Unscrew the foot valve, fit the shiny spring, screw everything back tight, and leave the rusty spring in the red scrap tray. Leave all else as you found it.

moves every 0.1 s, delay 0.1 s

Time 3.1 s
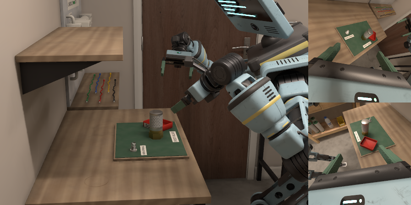C517 R524593658487559420401492510110e581609736 L525584540455559567564469570110e599606480

hold
B500502500
B501507500
B502513500
B502520500
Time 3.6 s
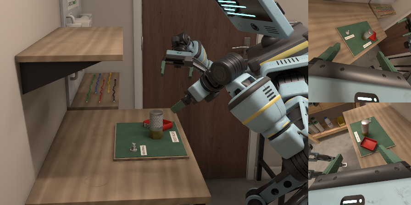C517 R524593657487559420401492510110e581609735 L524583538455559567564469571110e599606479

B503525500
B503530500
B504533500
B504535500
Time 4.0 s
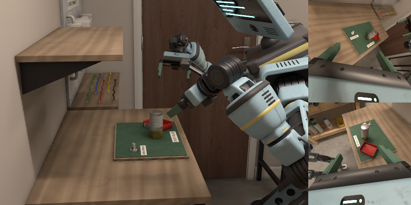C517 R520593644487559420401492510110e577609722 L520583526455559567564469570110e595606466

B504535500
B504534500
B504531500
B504528500
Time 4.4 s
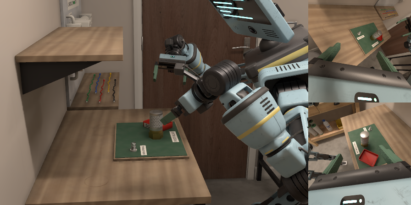C517 R515593630487559420401492510110e572609708 L515584511455559567564469570110e590606452

B503523500
B502518500
B501512500
hold
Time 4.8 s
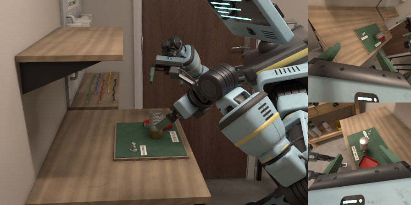C517 R512593622487559420401492510110e570609700 L513584503455559567564469570110e587606444

hold
hold
R500501499501503496500 L497502508500501499500 B500500500
R498502496503505492500 L493506515500503498500
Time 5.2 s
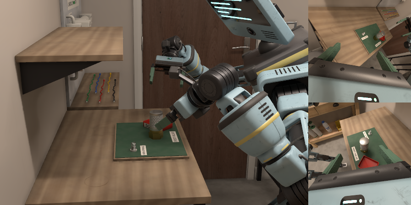C517 R512593622487560421401495512110e569609700 L512584505456559567564468570110e587606444

R497503493507507491500 L489511529501505497500
R496503491510507490500 L487515542503506497500
R495504488512507490500 L489517550505506498500
R494504485513508490500 L492518552506506500500
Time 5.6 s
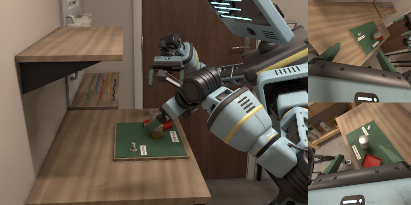C517 R511595619489569429402505520110e566605698 L508589518463559572567464565110e584599443

R493503483514508491500 L495519553508506502500
R493503483514508492500 L498519553508506503500
R493504483514509492500 L500520552508505505500
R493504483514510492462 L501521551508504506466e475443512
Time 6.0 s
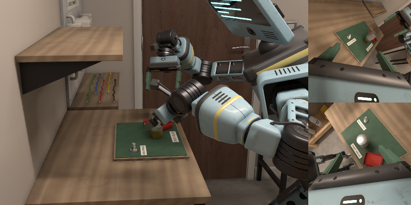C517 R508597611492585449408513536110e555593687 L506598543468549581574459553110e577577443

R493503483514510493500 L502523550507503508500e466453519
R493504483514510493500e486474475 L503525550506502509500e458463526
R494504484514509494500e488470477 L505525549504501511500e451461537
R495506487514509494500e491471478 L507525547502500512500e447458550
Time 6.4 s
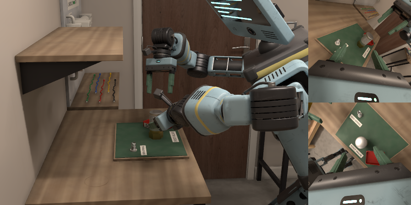C517 R505599604495595469415512552072e549582676 L507609564465539585580465548076e559558454

R496505489514510495500e493471477 L511525546499500514500e445462562
R496507491514511496500e494473477 L510528542496497515500e446479566
R496508493513511497500e496475478 L509527534493496515500e455494560
R498509496512510497500e498478481 L508524525491495514500e465503552
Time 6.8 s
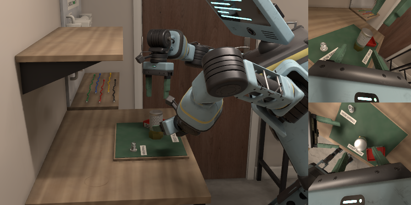C517 R503602600498599490425505566072e546570666 L511620581455535582584485552076e537548480

R499507498509510497500e500482486 L506517516492496511500e477505537
R500505500506510498500e500489491 L505511509494497507500e486505523
R500503500503507500500 Le494503510
L500501501499500501500
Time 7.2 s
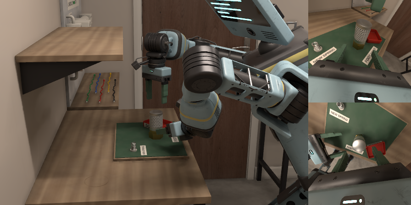C517 R503604600500600500435500576072e546565662 L513626585447537576582500557076e530550491

hold
L500500500
hold
hold
R500500500500523500500 L495504507500499500500e495509503
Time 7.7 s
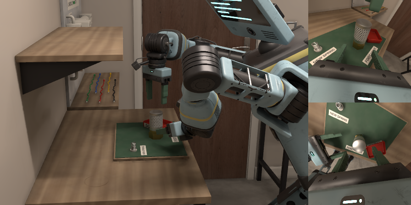C517 R503604599500600500435500576072e546565662 L513626585448537576582500557076e530550491

R500500500500546499500 L489509515500498500500e490520507
R500500500500556499500 L482514523e486528510
R500500500500556500500 L479516528e486535510
R500499500500556500500 L482513524e489531507
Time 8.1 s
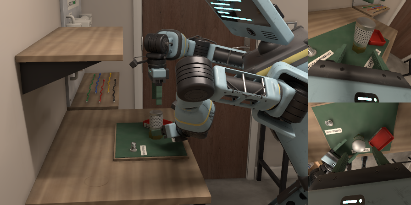C517 R503604599500600500493500600072e546564662 L507630593446538575581500558076e527557494

R500501500500553500500 L488509517e493525504
R500502499500534500500 L490504513e495519502
R500512499 L493508510e497519501
R499517499 Le499512500
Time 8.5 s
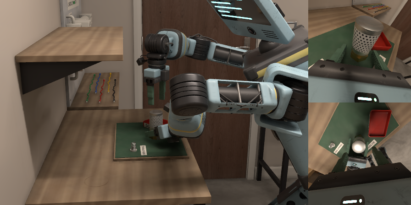C517 R503606599500600500552500586072e546564662 L502635601446538575582500558076e523570496

R499521499 L498499502500499500460
R500525499 L500500500500499500460
R499524500 L500500500500500500460e500505497
R499518500 L500500500500500500460
